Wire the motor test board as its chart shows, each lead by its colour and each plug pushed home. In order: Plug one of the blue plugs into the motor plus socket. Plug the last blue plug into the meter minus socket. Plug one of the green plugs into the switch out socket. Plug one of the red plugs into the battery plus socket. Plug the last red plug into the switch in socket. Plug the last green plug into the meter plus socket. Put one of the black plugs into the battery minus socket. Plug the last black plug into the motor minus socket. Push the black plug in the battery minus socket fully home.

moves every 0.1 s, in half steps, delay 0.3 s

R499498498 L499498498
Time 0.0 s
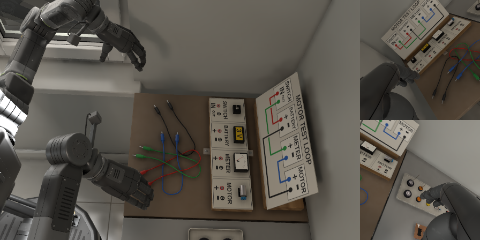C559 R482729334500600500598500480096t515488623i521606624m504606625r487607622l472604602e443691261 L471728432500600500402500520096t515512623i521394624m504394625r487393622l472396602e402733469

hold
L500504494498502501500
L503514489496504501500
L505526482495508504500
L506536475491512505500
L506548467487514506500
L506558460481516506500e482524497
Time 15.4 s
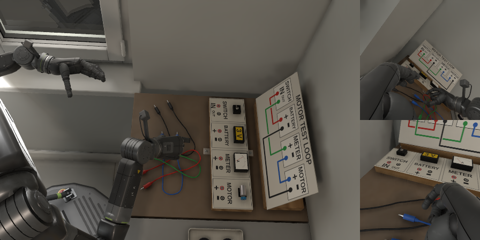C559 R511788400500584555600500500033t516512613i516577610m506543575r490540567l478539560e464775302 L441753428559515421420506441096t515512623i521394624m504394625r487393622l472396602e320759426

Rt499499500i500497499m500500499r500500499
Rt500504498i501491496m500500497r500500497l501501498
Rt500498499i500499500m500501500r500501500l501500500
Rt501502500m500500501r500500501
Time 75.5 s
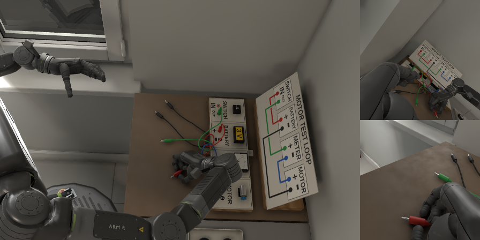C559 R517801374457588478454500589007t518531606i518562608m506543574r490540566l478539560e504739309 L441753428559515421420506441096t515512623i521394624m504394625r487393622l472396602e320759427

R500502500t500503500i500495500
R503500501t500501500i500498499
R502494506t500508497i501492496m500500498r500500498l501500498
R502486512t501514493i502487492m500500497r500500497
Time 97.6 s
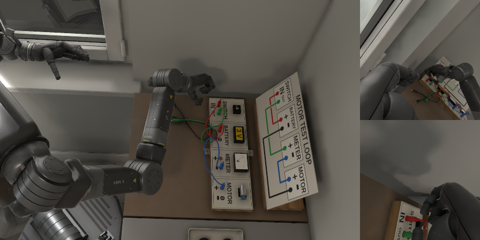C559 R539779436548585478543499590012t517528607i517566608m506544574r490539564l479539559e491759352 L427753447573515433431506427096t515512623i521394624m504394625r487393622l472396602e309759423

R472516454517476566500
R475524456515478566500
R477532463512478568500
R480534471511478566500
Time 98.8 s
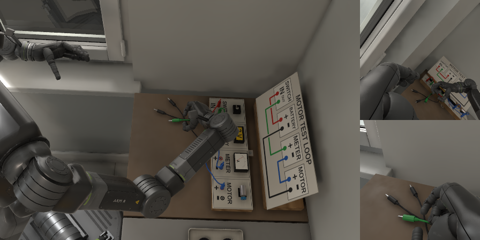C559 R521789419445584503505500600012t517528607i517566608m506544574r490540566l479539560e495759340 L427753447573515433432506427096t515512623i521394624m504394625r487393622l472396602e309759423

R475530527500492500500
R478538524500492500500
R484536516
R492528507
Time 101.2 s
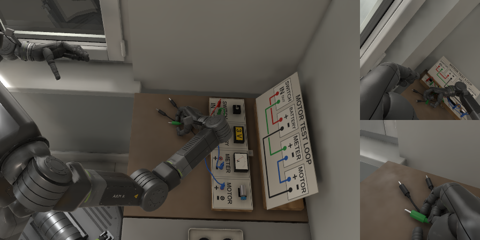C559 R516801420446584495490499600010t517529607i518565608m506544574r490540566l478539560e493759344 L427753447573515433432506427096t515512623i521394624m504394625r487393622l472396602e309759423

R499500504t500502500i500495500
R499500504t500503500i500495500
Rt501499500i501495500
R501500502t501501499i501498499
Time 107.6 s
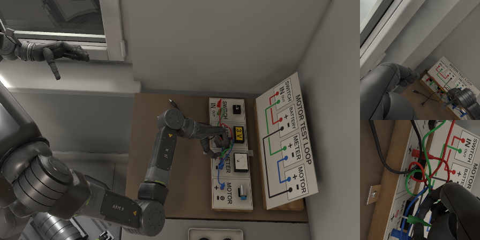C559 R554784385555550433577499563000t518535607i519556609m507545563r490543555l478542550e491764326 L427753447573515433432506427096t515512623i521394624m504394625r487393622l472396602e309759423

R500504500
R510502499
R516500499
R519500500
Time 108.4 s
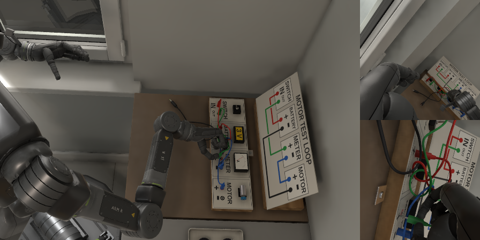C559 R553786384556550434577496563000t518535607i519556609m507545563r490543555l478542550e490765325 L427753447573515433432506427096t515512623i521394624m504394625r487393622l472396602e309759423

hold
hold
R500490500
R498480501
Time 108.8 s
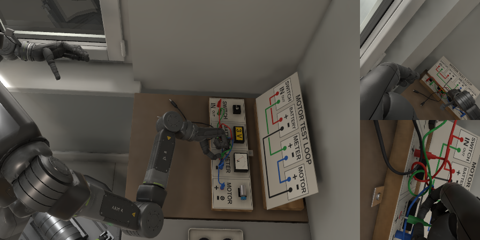C559 R555786384556550434577496563000t518535607i519556609m507545563r490543555l478542550e491765325 L427753447573515433432506427096t515512623i521394624m504394625r487393622l472396602e309759423

R500472500
R504472499
R515480499
R523492499e513488502
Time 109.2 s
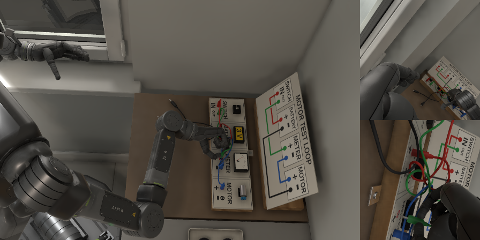C559 R554784384557550434577496563000t518535607i519556609m507545563r490543555l478542550e491764325 L427753447573515433431506427096t515512623i521394624m504394625r487393622l472396602e309759423

R521506499
R513514500
R504520501
R498520501
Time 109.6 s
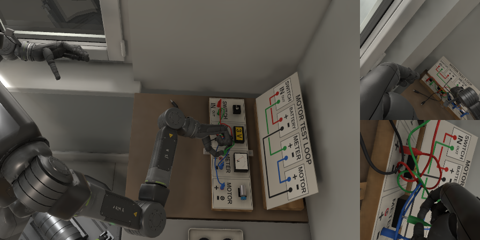C559 R557780384556550434577496563000t518535607i519556609m507545563r490543555l478542550e493763325 L427753447573515433431506427096t515512623i521394624m504394625r487393622l472396602e309759423

R488516502
R477512501
R471506501
R466502500
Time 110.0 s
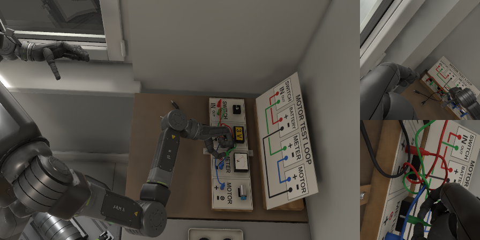C559 R558783384556550434577496563000t518535607i519556609m507545563r490543555l478542550e493763325 L427753447573515433431506427096t515512623i521394624m504394625r487393622l472396602e309759423

R469500502
R473500501
R484500501
R496500501
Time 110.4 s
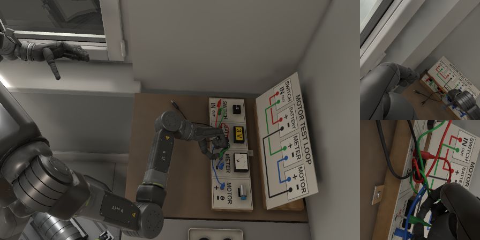C559 R552785384557550434577496563000t518535607i519556609m507545563r490543555l478542550e490765324 L427753446573515433431506427096t515512623i521394624m504394625r487393622l472396602e309759423

R515498501
R529498499
R535496499
R531498498
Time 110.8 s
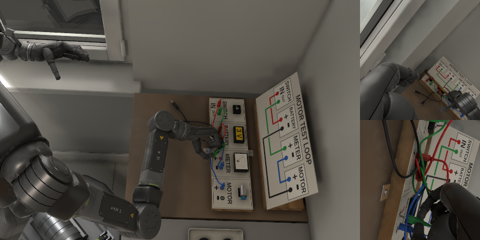C559 R548785384557550434577496563000t518535607i519556609m507545563r490543555l478542550e489766324 L427753446573515433431506427096t515512623i521394624m504394625r487393622l472396602e309759423

R521498499
R513498500
hold
hold
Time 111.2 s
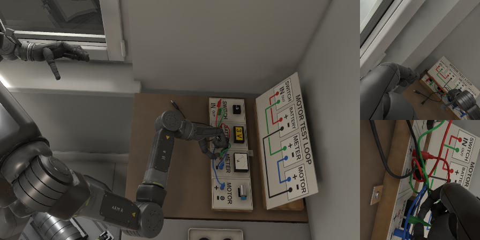C559 R554785384556550434577496563000t518535607i519556609m507545563r490543555l478542550e491764325 L427753447573515433432506427096t515512623i521394624m504394625r487393622l472396602e309759423

R502500499
hold
hold
R503502497
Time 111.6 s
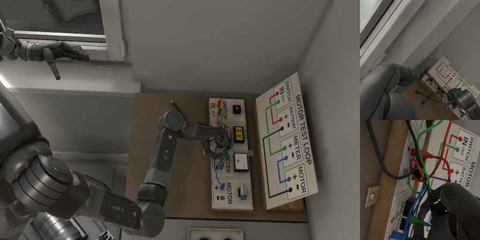C559 R556784384556550434577496563000t518535607i519556609m507545563r490543555l478542550e491764325 L427753447573515433431506427096t515512623i521394624m504394625r487393622l472396602e309759423

R505502496
R505504496
R502504499
R500506500
R500506500
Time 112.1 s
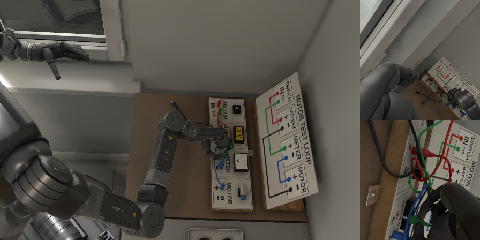C559 R556785384556550434577496563000t518535607i519556609m507545563r490543555l478542550e491764325 L427753447573515433431506427096t515512623i521394624m504394625r487393622l472396602e309759423

R502506499
R500506500
R500506500t501510495i501490494
Rt502511494i502489493
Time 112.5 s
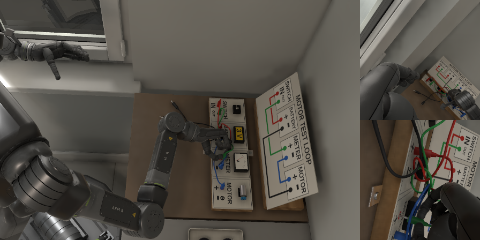C559 R556786384557550434577496563000t517535607i519556609m507545563r490543555l478542550e491764324 L427753447573515433431506427096t515512623i521394624m504394625r487393622l472396602e309759423

Rt503513493i503487492
Rt503514492i503486491
Rt503516491i503485490
Ri504484490
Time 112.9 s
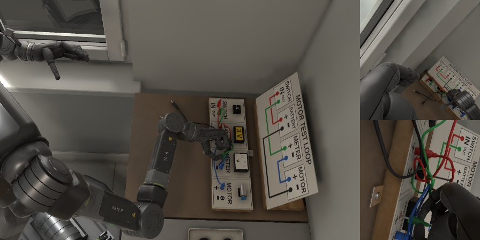C559 R556786384557550434577495563000t517535606i519556609m507545563r490543555l478542550e491764324 L427753446573515433431506427096t515512623i521394624m504394625r487393622l472396602e309759423

R503502501
R503498501
R501494502
R501494502
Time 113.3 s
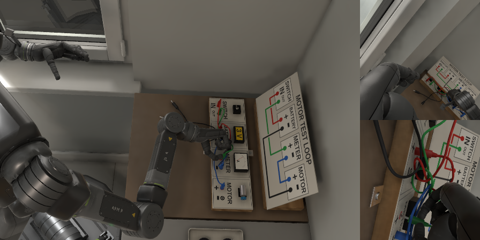C559 R556786384557550434577496563000t517535606i518556609m507545563r490543555l478542550e491764324 L427753446573515433432506427096t515512623i521394624m504394625r487393622l472396602e309759423

R499498503t502513493i503488492
Rt501508496i502492495
R500504500
R502506499
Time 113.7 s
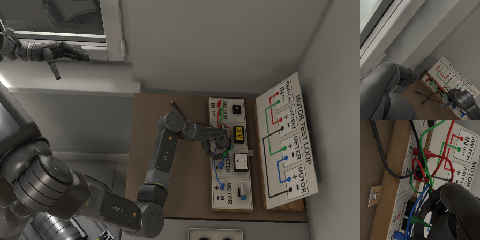C559 R556785384556550434577496563000t517535607i518555609m507545563r490543555l478542550e491764325 L427753447573515433432506427096t515512623i521394624m504394625r487393622l472396602e309759423

R502508499
R501508502
hold
Rt501509495i501491494
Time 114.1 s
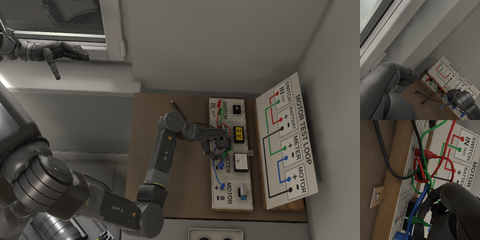C559 R556786384556550434577496563000t517535607i519555609m507545563r490543555l478542550e491764325 L427753446573515433431506427096t515512623i521394624m504394625r487393622l472396602e309759423

Rt502511494i502489493
R502504499t502513493i502488492
Rt503514493i503487492
Rt503516492i503486491
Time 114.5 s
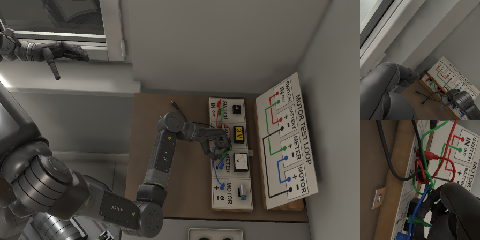C559 R556787384557550434577496563001t517535606i519555609m507545563r490543555l478542550e491765325 L427753446573515433431506427096t515512623i521394624m504394625r487393622l472396602e309759423

R500504500t503514493i503487492
R499504503t502513494i502488493
R499506503t502512494i502489493
R499508503t502511495i501489493
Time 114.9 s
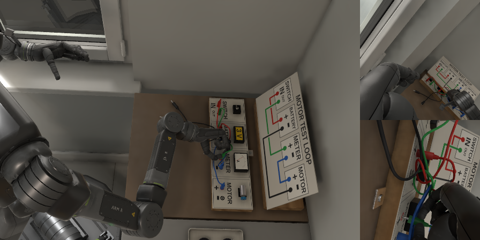C559 R555787384557550434577496563000t517535607i519555609m507545563r490543555l478542550e491765325 L427753446573515433431506427096t515512623i521394624m504394625r487393622l472396602e309759423

Rt502510495i497490493
R495508497i493491494
Rt503509496
Ri499490494
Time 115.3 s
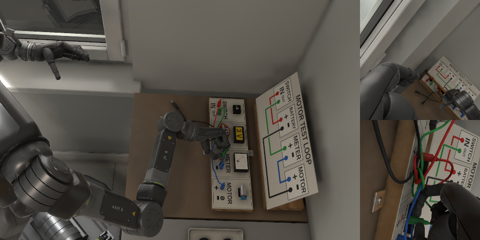C559 R556787385557550435577495563000t516535607i527556610m507545563r490543555l478542550e490765325 L427753447573515433432506427096t515512623i521394624m504394625r487393622l472396602e309759423

Rt502506497i501492495
Rt502504498i501494497m500500501r500500501l501500501
Rr500499502
R503502501t503507497i502492495m500500502r500499502l501499502
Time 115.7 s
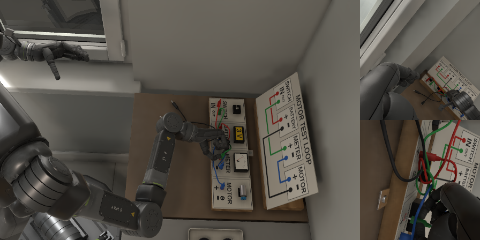C559 R555788385556550434577496563000t516536607i518556610m507545563r490543555l478542550e490765325 L427753446573515433431506427096t515512623i521394624m504394625r487393622l472396602e309759423

R500506500t503511495i503489493
R498512501t503513493i503487491
R497520499t503515492i500485490m500500499r500501499l500501499
R497524497t503516490i498483488
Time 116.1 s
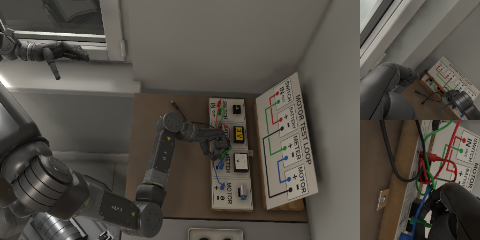C559 R555788385557550434577496563000t516535607i519556609m507545564r490542557l479541552e490765325 L427753446573515433431506427096t515512623i521394624m504394625r487393622l472396602e309759423

R499522496t505519489i504480486
R497524497t505520487i505479484m500500499r500500499
R499526498t505522485i505477482
R499526496
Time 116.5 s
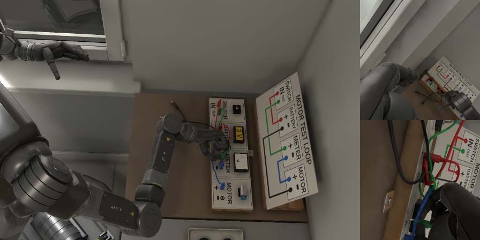C559 R555790385557550434577495563000t515536606i519557610m507545564r490543557l478542551e490765325 L427753446573515433431506427096t515512623i521394624m504394625r487393622l472396602e309759423

R499524496
Rt506522486
hold
hold
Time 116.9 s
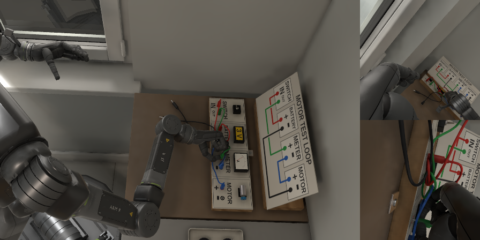C559 R554791385557550435577494563000t514537606i518557610m507545563r490543556l478542551e489766325 L427753446573515433432506427096t515512623i521394624m504394625r487393622l472396602e309759423

hold
hold
hold
R501504496t506519488i505479484m500500501e505496496
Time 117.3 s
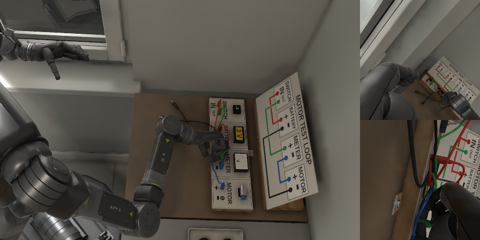C559 R554792385557550435577495563000t514537606i518557610m507545563r490543556l478542551e489766325 L427753447573515433432506427096t515512623i521394624m504394625r487393622l472396602e309759424

R501498496t504510494i502489491m500499505r500498504l500500502
R501496496t503499499i500501497m500499509r500496506l501497505
R499496498500500500500t502495501i500505499m500499509r500499505l501498504
R499492498504500499500t501494501i499506499r500500503l500499502
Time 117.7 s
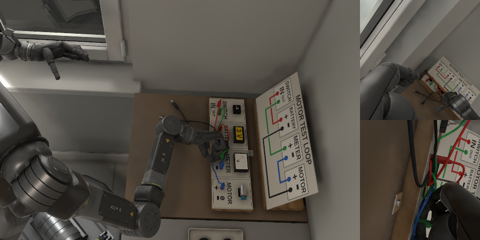C559 R554792385557550435577495563000t515537606i518557610m507545564r490543556l478542551e489766325 L427753447573515433432506427096t515512623i521394624m504394625r487393622l472396602e309759423

R502486499508500499500t501494502r500500502l500500502
R504482501508500499500t501497501i500503500m499500501r500500502
R504482501508500499500t501500500r500500502l500500502
R504482501508500499500t500501499i500501500r500500503l500500503
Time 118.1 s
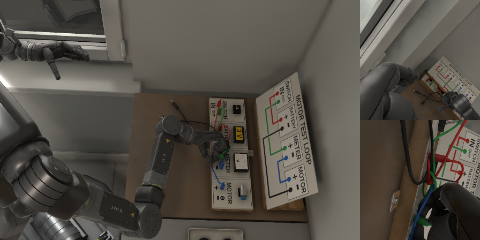C559 R554791384557551435577494563006t517532606i518562608m507543573r490541562l478540556e489765324 L427753447573515433431506427096t515512623i521394624m504394625r487393622l472396602e309759423

R502482499510498499500t499504498i500496499m500500499r500500501l500500501
R502482499510498497500t500507497i501493497m501500497r500500497l501500498
R502484499508500498500t500509496i501492496r500500497
R503490501t500497501i500502501m500500502r500500502l500500501
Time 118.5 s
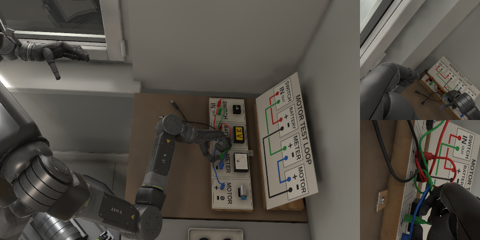C559 R555788384557555439577490563007t518531606i518564608m506543574r490540566l478539559e490765323 L427753447573515433431506427096t515512623i521394624m504394625r487393622l472396602e309759423

R503496501502500499500i499505503m500500502r500500502
Rm500500502r500500502
Rt500498501
hold
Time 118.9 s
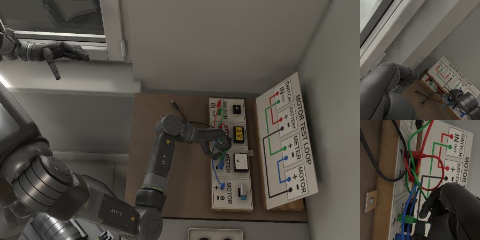C559 R555785384558556441577486563001t518535605i519559606m507543573r490540565l479539558e490765321 L427753446573515433431506427096t515512623i521394624m504394625r487393622l472396602e309759423

Rt500496500i499506500
hold
R501500502i499506500
hold
hold
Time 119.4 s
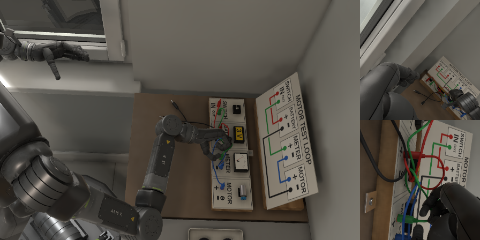C559 R555785385558556442577486563007t518531606i518563608m507543574r490540566l478540559e490765321 L427753446573515433432506427096t515512623i521394624m504394625r487393622l472396602e309759423

R503498501i500501501
R501494502
R501492502
R492486509
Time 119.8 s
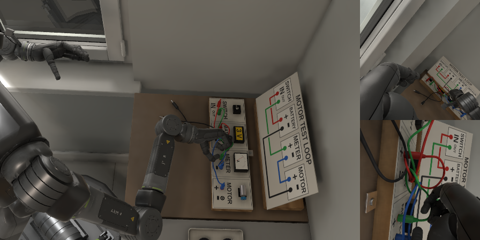C559 R555785385558556442577486563013t518528606i517568607m507543574r490540566l478540559e490765321 L427753446573515433431506427096t515512623i521394624m504394625r487393622l472396602e309759423

R483476520i499500500
R469466533509494510500
R459460541525484525500i500499500
R450464546535474537500i500498500e501498491
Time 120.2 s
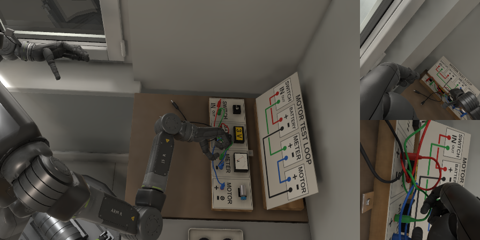C559 R554783386558556442577486563013t518528606i517568608m507543574r490540566l478540559e490765322 L427753446573515433431506427096t515512623i521394624m504394625r487393622l472396602e309759423

R448472547537470543500
R446480547536470545500
R446488547535470548500
R447498549533470550500
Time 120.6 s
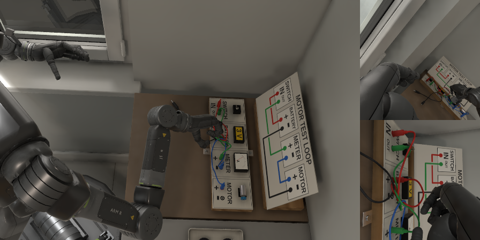C559 R544777395552575460570488570012t518528606i517566608m507543574r490540566l478540559e490765323 L427753447573515433431506427096t515512623i521394624m504394625r487393622l472396602e309759423

R449506548531470551500
R448514547530470553500
R450520542526472555500
R454524538524472555500
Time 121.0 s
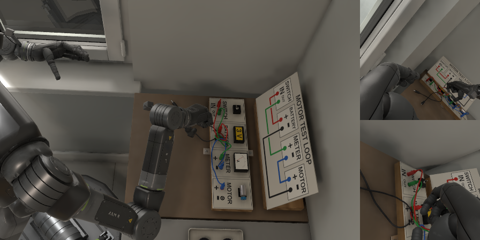C559 R532775405529595489558492581012t518528606i517566608m507543574r490540566l478540559e489766323 L427753447573515433431506427096t515512623i521394624m504394625r487393622l472396602e309759423

R457530537522470556500
R464534533518470555500
R470538529516470556500
R476538525513474553500
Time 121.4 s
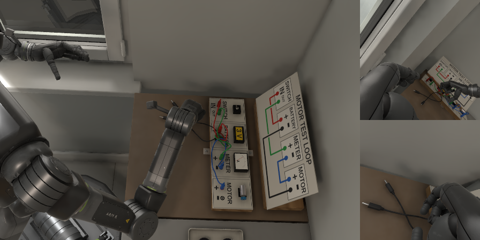C559 R520780414492599508542496591012t518528606i517566608m507543574r490540566l478540559e487767325 L427753446573515433432506427096t515512623i521394624m504394625r487393622l472396602e309759423

R484532516509480541500
R490518509506486525500
R497508503502494512500
hold
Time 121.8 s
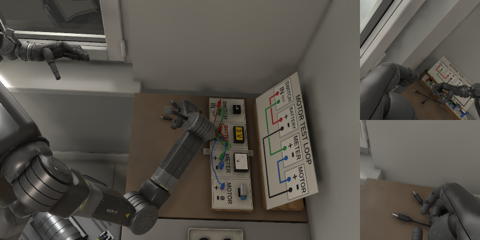C559 R513787420454588512524500597012t518528606i517566608m507543574r490540566l478540559e487767330 L427753447573515433432506427096t515512623i521394624m504394625r487393622l472396602e309759423

hold
R492510513
R483522526
R479540532
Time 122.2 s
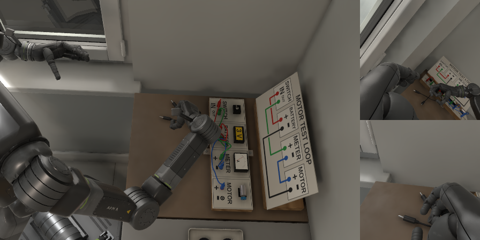C559 R512788421447584511520500598012t518528606i517566608m507543574r490540566l478540559e487766333 L427753447573515433431506427096t515512623i521394624m504394625r487393622l472396602e309759423

R483548526
R489548516500502500500
R494536508
R499524504
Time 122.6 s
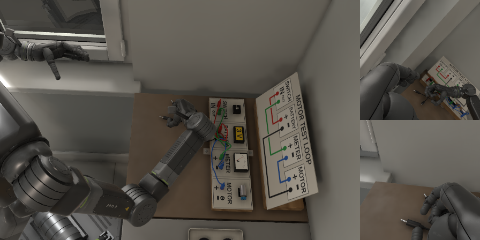C559 R509794426446584511520500598012t518528606i517566608m507543574r490540566l478540559e486767336 L427753447573515433432506427096t515512623i521394624m504394625r487393622l472396602e309759423

R501516502
R502508499
Rl500500501
hold
